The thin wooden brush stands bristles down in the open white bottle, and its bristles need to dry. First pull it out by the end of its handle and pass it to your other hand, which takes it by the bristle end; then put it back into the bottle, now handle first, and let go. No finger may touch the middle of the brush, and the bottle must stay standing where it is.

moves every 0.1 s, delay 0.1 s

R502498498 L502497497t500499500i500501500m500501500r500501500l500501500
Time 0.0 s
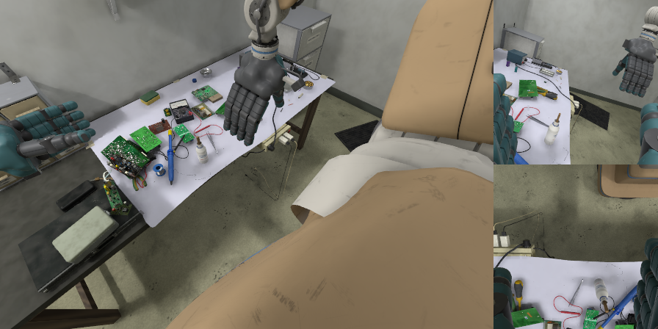C555 R510601367500600500431500428156t500404681i543593684m514593684r486593684l457593684e556473334 L389593344577507564562463430157t500597680i543407683m514407683r486407683l457407683e396577241 E454554

R501497499499501502500t500506500i500494500m500494500r500494500l500494500 L501491496500500501500t500494500i500506500m500506500r500506500l500506500
R498496502499503505500t500511500i500489500m500489500r500489500l500489500 L499480494501500504500t500488500i500512500m500512500r500512500l500512500
R496496505497505509500t500511500i500489500m500489500r500489500l500489500 L497467491501500507500t500488500i500512500m500512500r500512500l500512500
R494496507496507513500t500510499i500489500m500489500r500489500l500489500 L496455488500500509500t500489500i500511500m500511500r500511500l500511500
R493495509495508515500t500509499i500489500m500489500r500489500l500489500 L496448487500499510500t500490499i500511500m500511500r500511500l500511500
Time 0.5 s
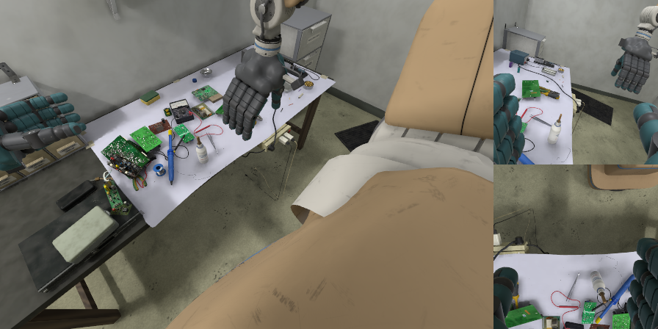C555 R506600371484599495426485435137t500416681i543579684m514579684r486579684l457579684e566479337 L387578341575517564566471431136t500583681i543421684m514421684r486421684l457421684e394578237 E454554

R493494509494508516500t500510499i500489499m500489499r500489499l500489499 L497446486500499510500t500490499i500511500m500511500r500511500l500511500
R493495507494508515500t500510499i500490499m500490499r500490499l500490499 L497447485500498510500t500490500i500511500m500511500r500511500l500511500
R494495506494508515500t500510500i500489500m500489500r500489500l500489500 L497447485500498510500t500489500i500511500m500511500r500511500l500511500
R495495504493508515500t500511500i500488500m500488500r500488500l500488500 L497447485501498510500t500489500i500511500m500511500r500511500l500511500
R496494503493508515500t500511500i500488500m500488500r500488500l500488500 L498447485501497510500t500489500i500511500m500511500r500511500l500511500
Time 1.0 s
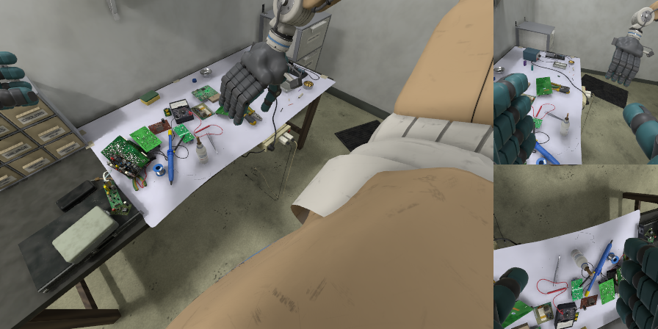C555 R501599376459590487425458448110t500428681i543564684m514564684r486564684l457564684e581492340 L385553335568530567573483434109t500571681i543436684m514436684r486436684l457436684e386571233 E454554

R496494501493508515500t500511500i500488500m500488500r500488500l500488500 L499447484500496510500t500489500i500511500m500511500r500511500l500511500
R497493499493508516500t500511500i500488500m500488500r500488500l500488500 L500448484500496510500t500489500i500511500m500511500r500511500l500511500
R497492499493508516500t500511500i500488500m500488500r500488500l500488500e520525499 L500452485501497509500t500489500i500511500m500511500r500511500l500511500
R497492498493508515500t500511500i500488500m500488500r500488500l500488500 L501459487501497508500t500489500i500512500m500512500r500512500l500512500
R497492499494508515500t500511500i500488500m500488500r500488500l500488500e514519498 L500469489500497506500t500489500i500512500m500512500r500512500l500512500
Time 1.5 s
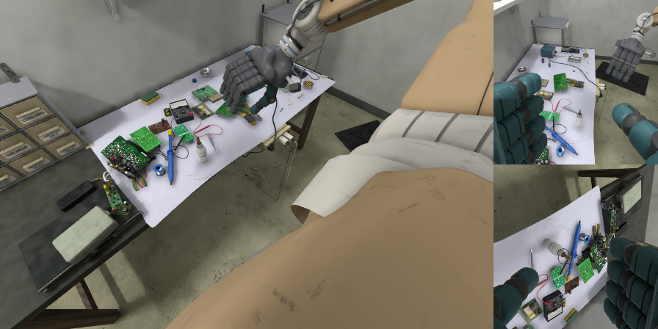C555 R496597379431570484436430469076t500443681i543545684m514545684r486545684l457545684e593506340 L385526327555543572580498440076t500556681i543454684m514454684r486454684l457454684e378558231 E454554

R496491499494508515500t500511500i500488500m500488500r500488500l500488500e509511499 L500478492500498504500t500489500i500512500m500512500r500512500l500512500
R497490500494510515500t500512500i500488500m500488500r500488500l500488500e502503500 L500487495t500489500i500513500m500513500r500513500l500513500
R497489501495511515500t500512500i500488500m500488500r500488500l500488500e505506498 L500494497t500488500i500513500m500513500r500513500l500513500
R497489502496512514500t500512500i500495500m500495500r500495500l500495500e508509497 L500498497501500500500t500488500i500507500m500507500r500507500l500507500
R497490502496512513500t500512500i500495500m500495500r500495500l500495500e512515496 Lt500487500i500506500m500506500r500506500l500506500
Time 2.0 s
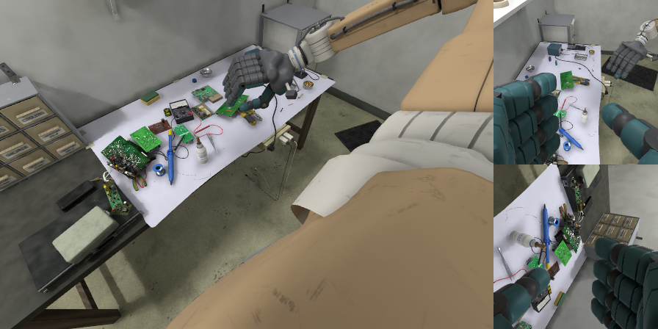C555 R492594382412548494453412488046t500458681i543530684m514530684r486530684l457530684e597511339 L385521326553544573581500441046t500542681i543470684m514470684r486470684l457470684e377554230 E454554

R497490503495513512500t500513500i500496500m500496500r500496500l500496500e515521494 Lt500487500i500504500m500504500r500504500l500504500
R496491503495514511500t500502500i500498500m500498500r500498500l500498500e517524493 Lt500498499i500503499m500503499r500503499l500503499
R494492504495515509500t500504498i500496499m500496499r500496499l500496499e516525493 Lt500496498i500504499m500504499r500504499l500504499
R491492503495516508500t500505500i500499500m500499500r500499500l500499500e515527493 Lt500495500i500501500m500501500r500501500l500501500
R486491502494517506500t500504499e513528494 Lt500496499i500501500m500501500r500501500l500501500
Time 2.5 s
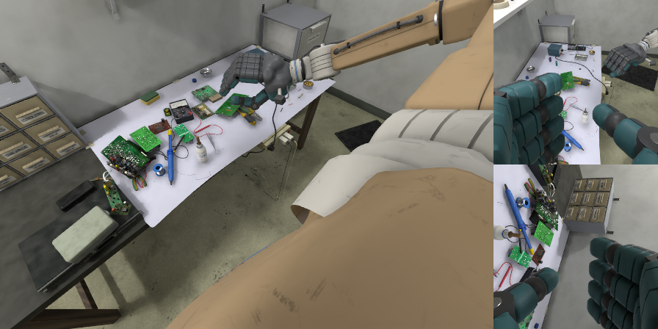C555 R486591387407532515469405508034t500466680i543526683m514526683r486526683l457526683e604523335 L385521326553544573581500441033t500533680i543474683m514474683r486474683l457474683e377554230 E454554

R481489501493517504500t500505499i500499500m500499500r500499500l500499500 Lt500494499i500501500m500501500r500501500l500501500
R476485501492516503500t500503500i500500501m500500501r500500501l500500501 Lt500497500i500499500m500499500r500499500l500499500
R473480502491516501500t500502500i500499500m500499500r500499500l500499500 Lt500498500i500501500m500501500r500501500l500501500
R472475504490516499500t500504499i500498499m500498499r500498499l500498499 Li500499500m500499500r500499500l500499500
R473471505489514498500t500500501i500500499m500500499r500500499l500500499
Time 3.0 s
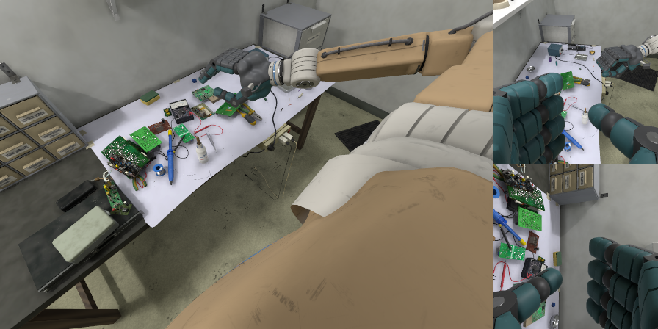C555 R472584391414536537476409533029t500470680i543525683m514525683r486525683l457525683e605541336 L385521326553544573581500441030t500530680i543474683m514474683r486474683l457474683e377554230 E454554

R476472505487511497500t500501501i500501500m500501500r500501500l500501500
R481474505485508495500t500500501
R486476504484505494500
R489478503484502495500
R492479503483499496500
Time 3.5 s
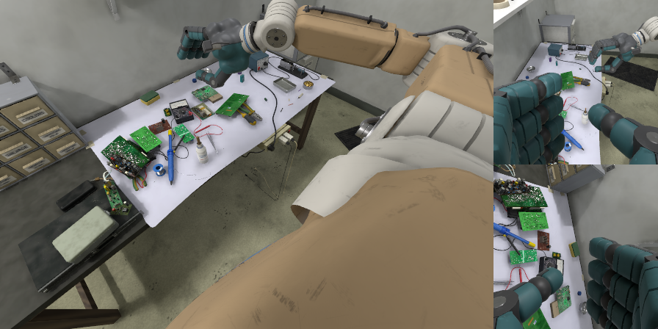C555 R463573395423553534473423558030t500470681i543526683m514526683r486526683l457526683e593551346 L385521326553544573581500441030t500530680i543474683m514474683r486474683l457474683e377554230 E454554

R494478502482497497500
R496477501482496498500
R498475501483495499500
R499473502483494501500
R500472503483494502500
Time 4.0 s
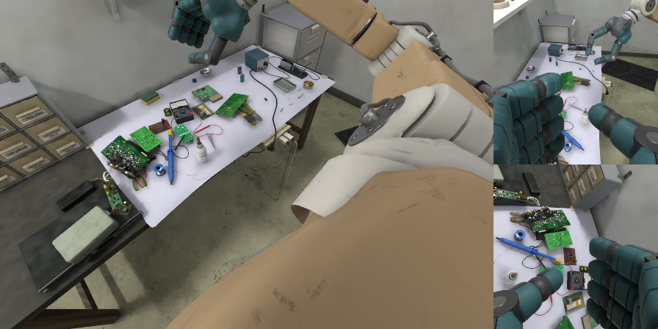C555 R461562396423563507464448577030t500470681i543526683m514526683r486526683l457526683e579552354 L385521326553544573581500441030t500530680i543474683m514474683r486474683l457474683e377554230 E454554

R502473504483494502500
R503473504484493503500
R503475505484493504500
R503477505483494503500
R503479504483494503500
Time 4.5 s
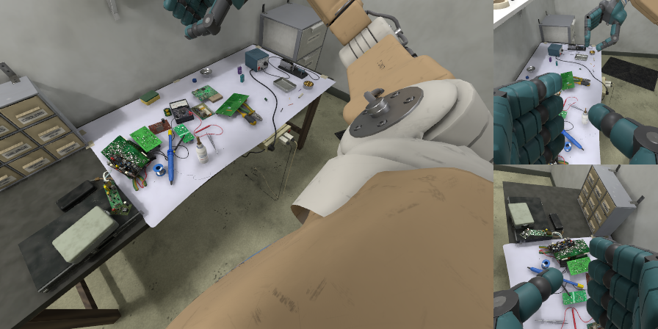C555 R463547399421556474455475585030t500470681i543526683m514526683r486526683l457526683e564551360 L385521326553544573581500441030t500530680i543474683m514474683r486474683l457474683e377554230 E454554

R503482502484493503500
R503486500486493502500
R502488498488494502500
R501491498490496501500
R501494497493497500500
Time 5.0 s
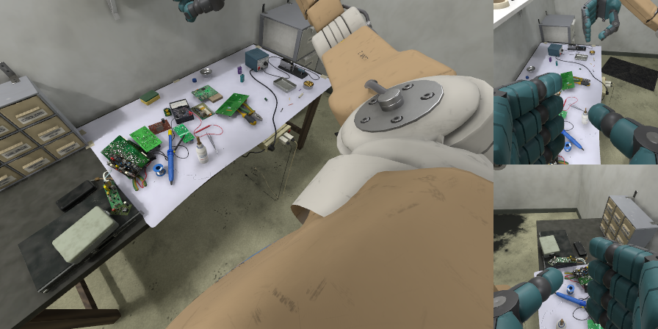C555 R464540400423544453445493583030t500470681i543526683m514526683r486526683l457526683e550548363 L385521326553544573581500441030t500530680i543474683m514474683r486474683l457474683e378554229 E454554

R500496497497498500500
hold
hold
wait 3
L500497497
L500497496
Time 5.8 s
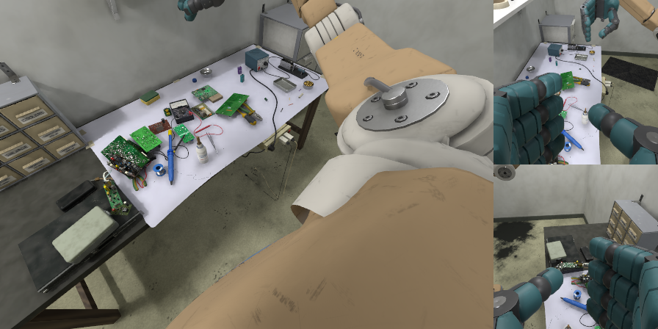C555 R464540400424543452444494583030t500470681i543526683m514526683r486526683l457526683e547547364 L385521326553544573581500441030t500530680i543474683m514474683r486474683l457474683e378554229 E454554

R501498497
hold
hold
E500499
E508486
E524459
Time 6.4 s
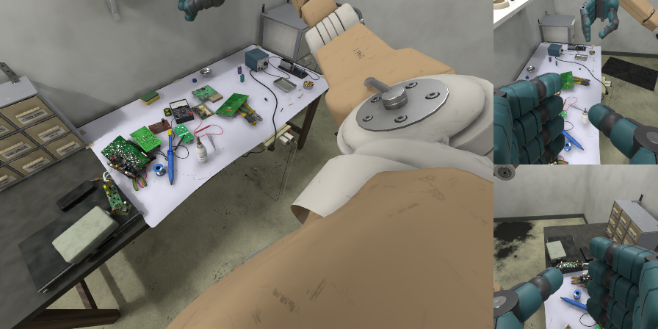C554 R465540400423543452445494583030t500470681i543526683m514526683r486526683l457526683e548548363 L386521326553544572581500441030t500530680i543474683m514474683r486474683l457474683e377554230 E455553

E543425
E560396
E568382
E566386
E553408
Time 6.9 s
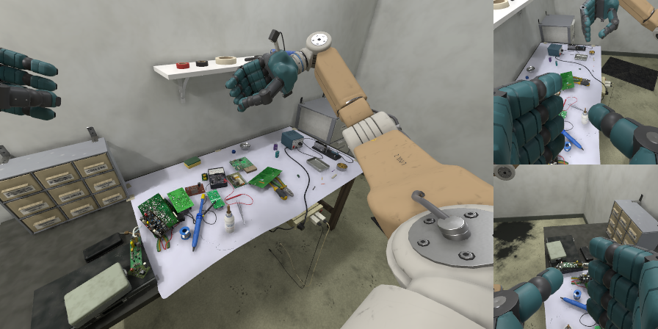C528 R509550398414543473468494595030t500470681i543526683m514526683r486526683l457526683e581557342 L414531347570544556563500422030t500530680i543474683m514474683r486474683l457474683e381563257 E470528

E533443
hold
hold
hold
hold
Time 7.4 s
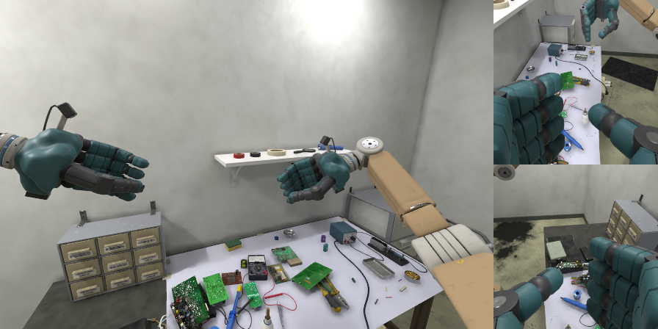C513 R535556395411543487483494598030t500470681i543526683m514526683r486526683l457526683e597563328 L433537359578544545550500414030t500530680i543474683m514474683r486474683l457474683e387570274 E478513

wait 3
R499500497 L500500498
R500503497e492504505 L500503498e504503504
R500507498e492508505 L499507498e503507504
R499510498e492511505 L499510498e503510504
R499512498e492513505 L499512498e503512504
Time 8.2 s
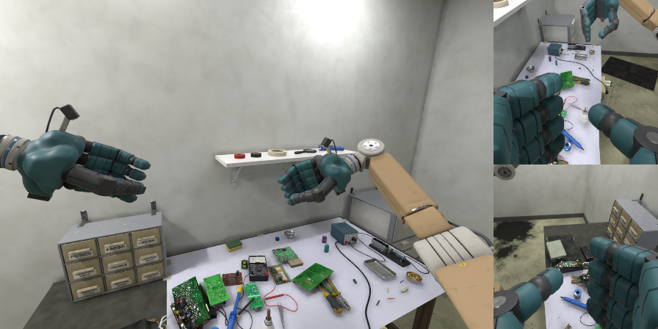C513 R535556395411543487483494598030t500470681i543526683m514526683r486526683l457526683e597564328 L433537359578544545550500414030t500530680i543474683m514474683r486474683l457474683e387570274 E478513

R499515497e493517505 L499515498e503516504
R500518497e493520505 L499519498e503519504
R500521498e493522505 L499521498e503521504
R500524498e494524504 L499524498e503524503
R499525497e494524504 L499525498e503525503
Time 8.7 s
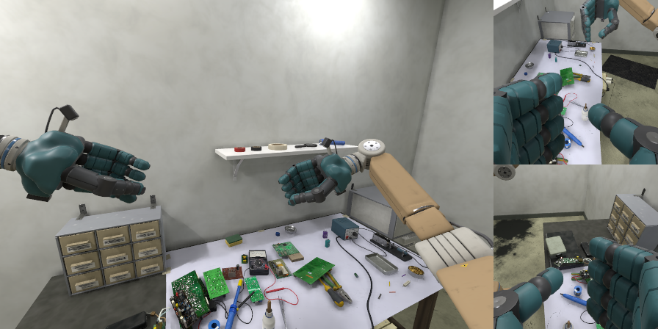C513 R536557394411543487483494598030t500470681i543526683m514526683r486526683l457526683e598565327 L433537358578544545550500414030t500530680i543474683m514474683r486474683l457474683e387572274 E478513

R499523497e494523504 L499524498e503523503
R499519497e494521505 L499520497e503520504
R500518497e493520505 L500518497e502519505
R500519498e493521505 L500519498e503519505
R499518498e493520506 L500518498e503519505
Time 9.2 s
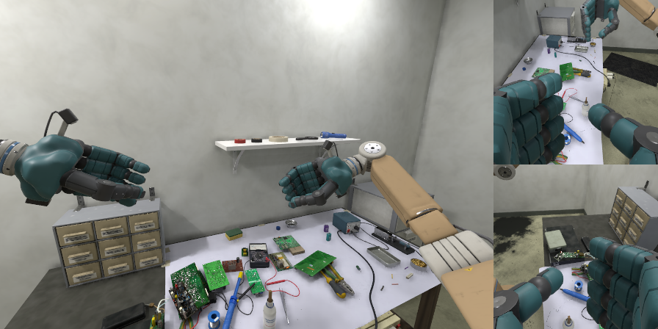C513 R536558393411543487483494598030t500470681i543526683m514526683r486526683l457526683e600565326 L434539357578544545550500414030t500530680i543474683m514474683r486474683l457474683e387572273 E478513

R499519498e493521505 L499519498e502519505
R499518498e494521505 L499518498e502519505
R499519498e494521505 L499520498e502520505
R500518498499500500500e494521505 L499519498e502520505
R500520497e495522505 L499520498e502521505
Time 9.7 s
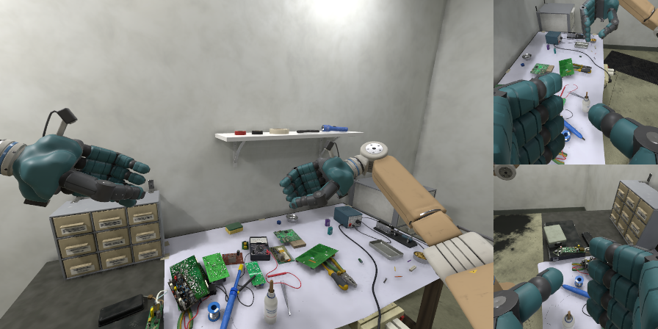C514 R536558392411543487483494598030t500470681i543526683m514526683r486526683l457526683e601566325 L434539356578544545550500414030t500530680i543474683m514474683r486474683l457474683e386573272 E478513

R500519498e495522505 L500519499e502521505
R499518498e495522505 L500519498e502520506
R499520498e496522505 L499520498e501521505
R499518498e496521505 L499518498e501520505
R500517498e496521505 L499517498e501519506
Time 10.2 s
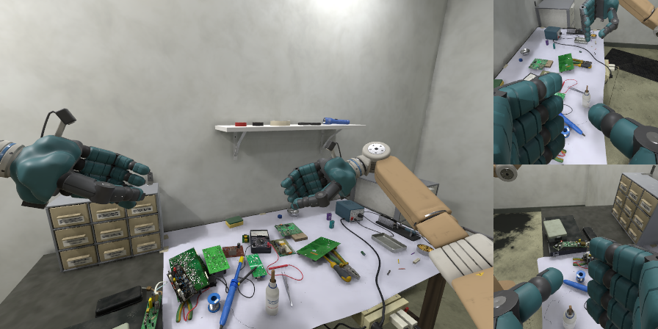C514 R537558390411543486483495598030t500470681i543526683m514526683r486526683l457526683e603566324 L435539354578544545550500414030t500530680i543474683m514474683r486474683l457474683e386574271 E478513

R500519498e496522505 L499519498e501521506
R500520498e497523504 L499520499e501522505
R499518498e497522505 L500519499e501521506
R499519498e497522505 L500520498e501522506
R500519498e497522505 L499520498e501522505
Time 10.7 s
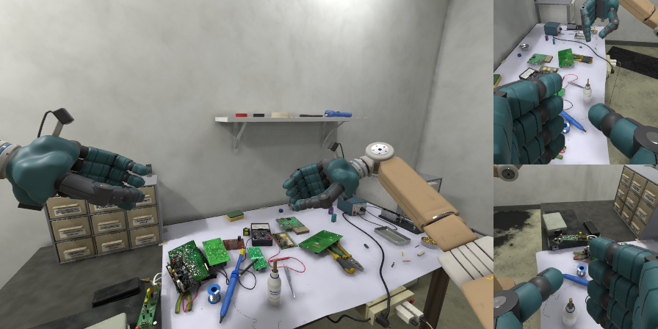C514 R538558388411543486483495598030t500470681i543526683m514526683r486526683l457526683e605566322 L436539352578544545550500414030t500530680i543474683m514474683r486474683l457474683e386574269 E478513

R500518498e497521505 L499518498499500499500e500521506
R500518498e497522505 L499518498e500521506
R499520498e497523505 L499520498e500523506
R499520498e498523504 L499520499e500523505
R500517498e498521504 L500518499e500521506
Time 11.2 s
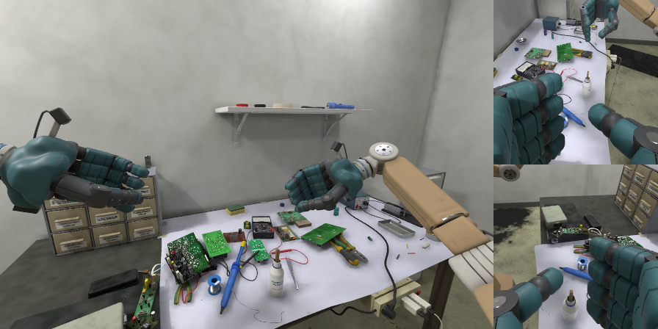C514 R539558385411543486483495598030t500470681i543526683m514526683r486526683l457526683e608566319 L437539349578544545550499414030t500530680i543474683m514474683r486474683l457474683e385575268 E478513

R500517498e498521505 L500517498e500521506
R500518497e497522505 L500518498e500522506
R500519498e498522505 L499520498e499523505
R500519498e498522504 L499520498e499523505
R499517498e498521505 L499517498e499521506
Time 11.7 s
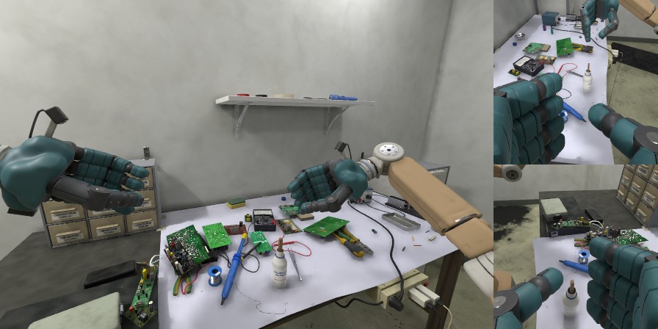C514 R541558381411543486483495598030t500470681i543526683m514526683r486526683l457526683e612563315 L439539345578544545551499414030t500530680i543474683m514474683r486474683l457474683e384575265 E478513

R500517498e498521505 L500517498e499521506
R500517498e499521504 L500518498e499522506
R500518498e499521504 L499518498e499522506
R500517498e499520504 L499517498e499521506
R500515497e499519504 L499515498501500500500e499520506
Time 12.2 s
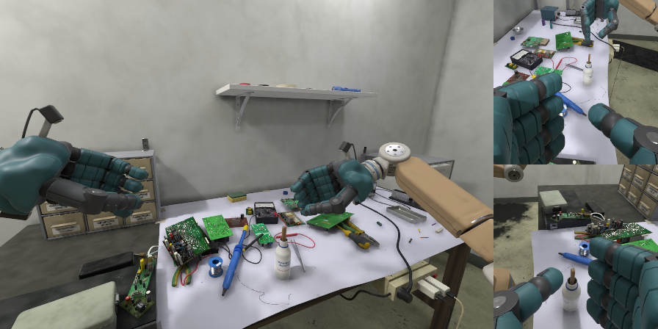C514 R542557377411543486483495598030t500470681i543526683m514526683r486526683l457526683e616561311 L440538341578544545550499414030t500530680i543474683m514474683r486474683l457474683e383575263 E478513

R500512497e499518504 L500513498e499518507
R500509497501500500500e498516505 L500509498e499516508
R500506498e497513505 L500506498e500511507
Le502507505
R500499497 L500499497
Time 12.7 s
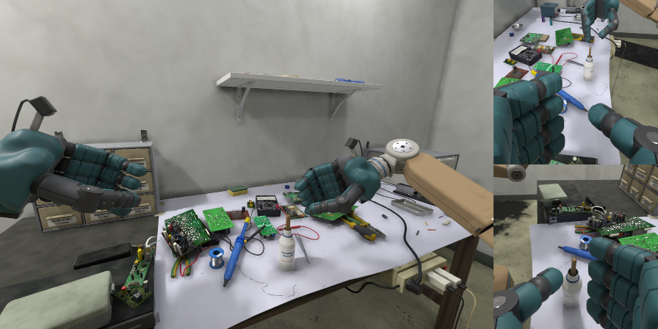C514 R544554374411543487483494598030t500470681i543526683m514526683r486526683l457526683e620557308 L442535338578544545550500414030t500530680i543474683m514474683r486474683l457474683e382573261 E478513

hold
hold
hold
R500499498
R499500497
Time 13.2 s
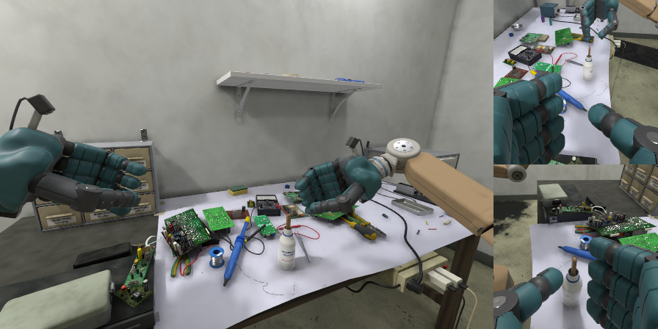C514 R544554374411543487483495598030t500470681i543526683m514526683r486526683l457526683e620557308 L442535338578544545550500414030t500530680i543474683m514474683r486474683l457474683e382573261 E478513

R494505497500499501500
R488511497
R482516496500498500500
R478517495500498500500
R479514495
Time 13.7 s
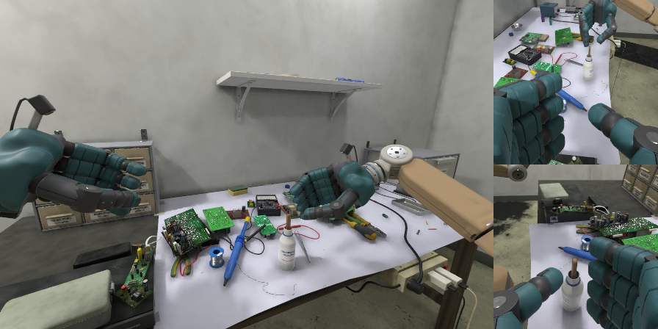C514 R538560373411542484480495598030t500470681i543526683m514526683r486526683l457526683e617563309 L442535338578544545550500414030t500530680i543474683m514474683r486474683l457474683e382573262 E478513

R482509495501500500500
R486505495
R490503496
hold
R499499498
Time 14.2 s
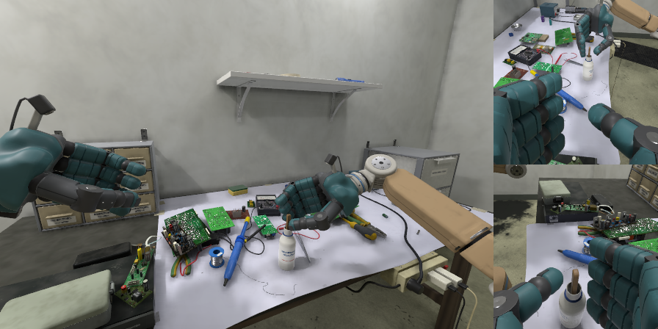C514 R530564372411542484480494598030t500470681i543526683m514526683r486526683l457526683e616567310 L442535338578544545550500414030t500530680i543474683m514474683r486474683l457474683e382573262 E478513

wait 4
R500498497
R500497497
hold
hold
R500498498
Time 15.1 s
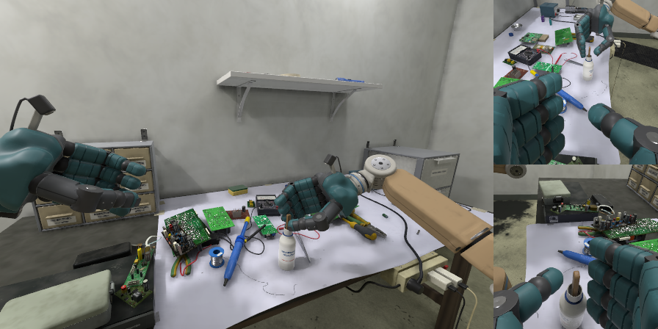C514 R530564371411542484480494598030t500470681i543526683m514526683r486526683l457526683e616567310 L442535338578544545550500414030t500530680i543474683m514474683r486474683l457474683e382573261 E478513

hold
Rt500506500i500495500m500495500r500495500l500495500
R500499499
R500500499500500499500i500495500m500495500r500495500l500495500
Rt500506500i500495500m500495500r500495500l500495500
Rt500506500i500495500m500495500r500495500l500495500
Rt500506500i500495500m500495500r500495500l500495500
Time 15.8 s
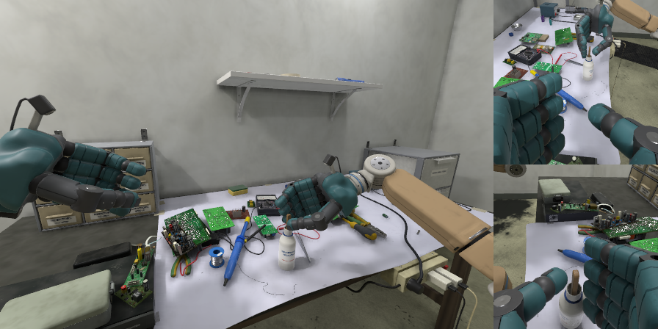C514 R530565371411543484480494598014t500478681i543518683m514518683r486518683l457518683e616567310 L442535338578544545550500414030t500530680i543474683m514474683r486474683l457474683e382573261 E478513

Rt500506500i500495500m500495500r500495500l500495500
Rt500506500i500495500m500495500r500495500l500495500
Rt500506500i500495500m500495500r500495500l500495500
Rt500506500i500495500m500495500r500495500l500495500
Rt500501500i500495500m500499500r500499500l500495500
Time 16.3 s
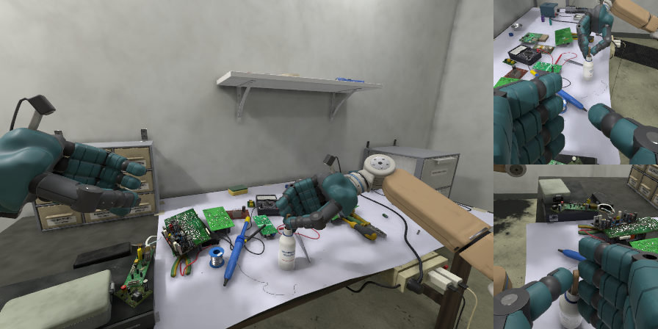C514 R530565371411543484480494598003t500484681i543513684m514513684r486513684l457513684e616567310 L442535338578544545550500414030t500530680i543474683m514474683r486474683l457474683e382573262 E478513

Ri500494500m500501500r500501500l500494500
Rt500505498i500499499m500499499r500499499l500499499
Rt500508497i500498499m500498499r500498499l500498499
Rt500510495i500497498m500497498r500497498l500497498
Rt500509497
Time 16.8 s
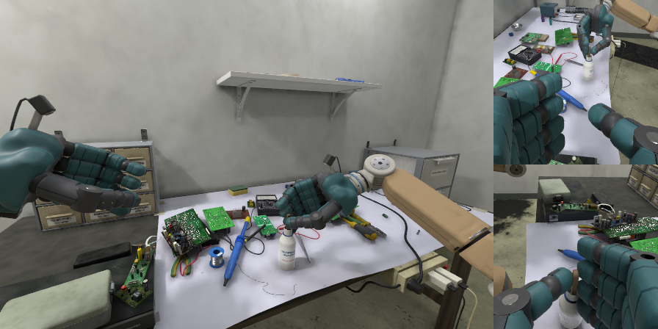C514 R530565371411543484480494598002t500484681i543512684m514512684r486512684l457512684e616567310 L442535338578544545550500414030t500530680i543474683m514474683r486474683l457474683e382573261 E478513

Rt500509497
R500494499t500508497
R500485499500500501500
R500476499
R500472499
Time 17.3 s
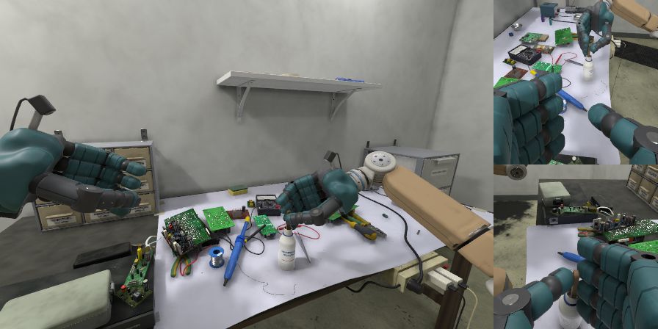C514 R530559372411542484480495598002t500485681i543512683m514512683r486512683l457512683e615565311 L442535338578544545550500414030t500530680i543474683m514474683r486474683l457474683e382573261 E478513

R500473499
R500478498
R499483498
R500488498
R500491498
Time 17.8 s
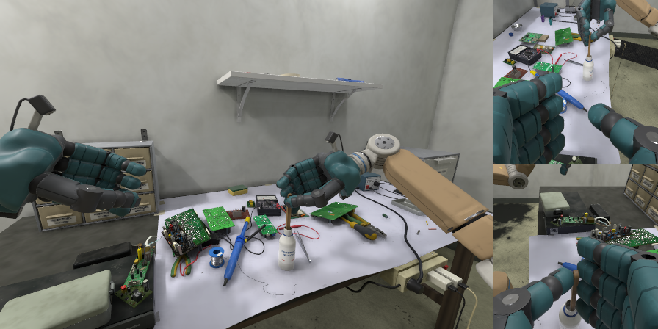C514 R530549372411542484480494598002t500485681i543512683m514512683r486512683l457512683e613561314 L442535338578544545550500414030t500530680i543474683m514474683r486474683l457474683e382573261 E478513

R500492498
R500491498
R500491498
R500491498
R499491498
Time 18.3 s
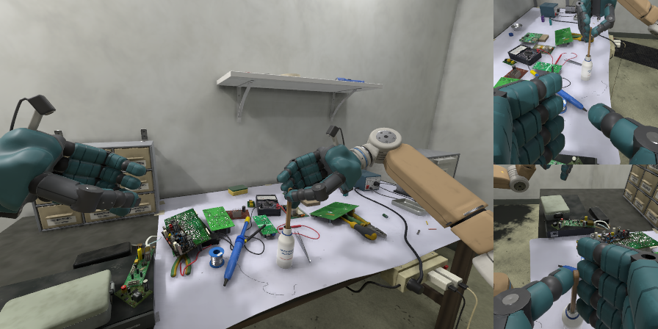C514 R530546372411542484480494598002t500485681i543512683m514512683r486512683l457512683e612559315 L442535338578544545550500414030t500530680i543474683m514474683r486474683l457474683e382573261 E478513

R499490498
R500489498
R500489498
R500489498
R500491498
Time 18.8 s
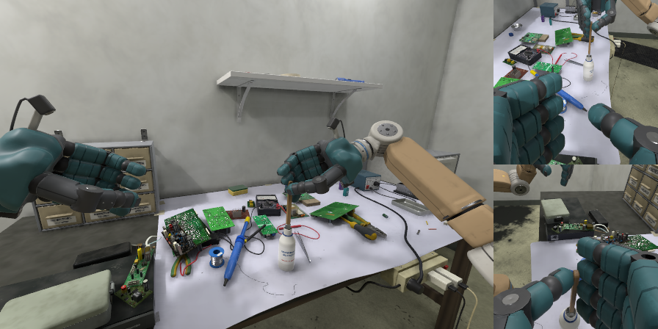C514 R530541372411542484480494598002t500485681i543512683m514512683r486512683l457512683e611558316 L442535338578544545550500414030t500530680i543474683m514474683r486474683l457474683e382573261 E478513

hold
hold
hold
R500493498 L499497498499500499500
R500486498 L498495498497500498500
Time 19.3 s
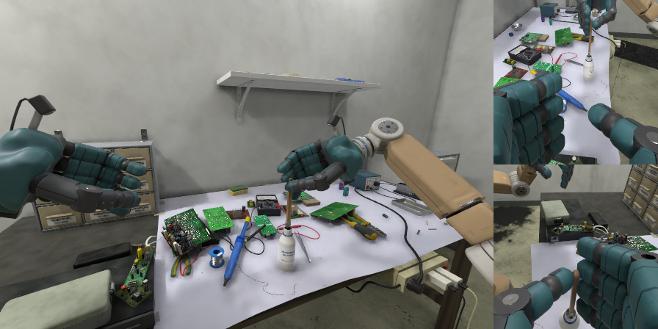C514 R530538372411542484480495598002t500485681i543512683m514512683r486512683l457512683e610557317 L442535338578544545550498414030t500530680i543474683m514474683r486474683l457474683e382573261 E478513

R499479498 L497493498495499497500
R497476498501499500500 L497492497493499496500
R486475497504495502500 L497492497492499495500
R474478496508492505500 L497491497491499494500
R464484495510490507500 L497491497491498494500
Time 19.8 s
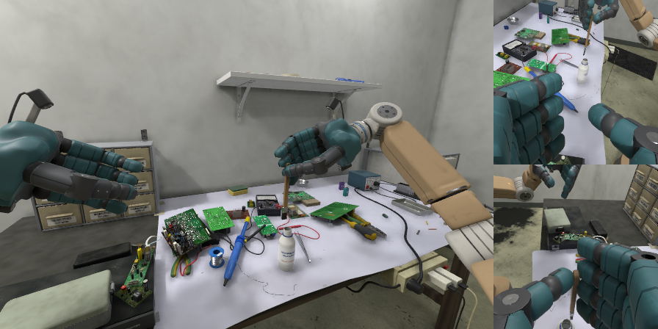C514 R524528371411540480473488596002t500485681i543512683m514512683r486512683l457512683e601554323 L440531337581543540551483416030t500530680i543474683m514474683r486474683l457474683e382569263 E478513

R461488493512489507500 L497490497491498494500
R462490490514489508500 L497490497490499494500
R464491488514491508500 L496490497490499494500
R468492487514493509500 L497490497491499494500
R471492486515494509500 L497490497491498494500
